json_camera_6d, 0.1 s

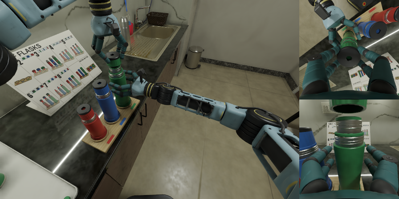R -136 -83 545, -92 -29 27, 39 -68 62, 80, tips 19 -48 131, 19 48 131, -19 48 131, -19 -48 131. L -140 -164 456, 0 67 74, -83 41 -38, 37, tips 19 26 130, 19 -27 130, -19 -28 130, -19 27 130. Base. Camera 1367, 0 -68 -74
{"right": {"position": [-0.136, -0.083, 0.545], "rotation": [-0.002, -0.677, -0.736, 0.393, -0.677, 0.622], "gripper": 0.080, "thumb": [0.019, -0.048, 0.131], "index": [0.019, 0.048, 0.131], "middle": [-0.019, 0.048, 0.131], "ring": [-0.019, -0.048, 0.131]}, "left": {"position": [-0.140, -0.164, 0.456], "rotation": [0.561, 0.613, -0.556, -0.828, 0.414, -0.379], "gripper": 0.037, "thumb": [0.019, 0.026, 0.130], "index": [0.019, -0.027, 0.130], "middle": [-0.019, -0.028, 0.130], "ring": [-0.019, 0.027, 0.130]}, "base": [0.000, 0.000, 0.000]}

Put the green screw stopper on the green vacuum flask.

{"right": {"position": [-0.136, -0.083, 0.546], "rotation": [-0.002, -0.677, -0.736, 0.393, -0.677, 0.622], "gripper": 0.069, "thumb": [0.019, -0.044, 0.131], "index": [0.019, 0.043, 0.131], "middle": [-0.019, 0.042, 0.131], "ring": [-0.019, -0.045, 0.131]}, "left": {"position": [-0.141, -0.164, 0.461], "rotation": [0.583, 0.601, -0.547, -0.813, 0.429, -0.394], "gripper": 0.022, "thumb": [0.019, 0.012, 0.126], "index": [0.019, -0.005, 0.123], "middle": [-0.019, -0.006, 0.123], "ring": [-0.019, 0.005, 0.123]}, "base": [0.000, 0.000, 0.000]}
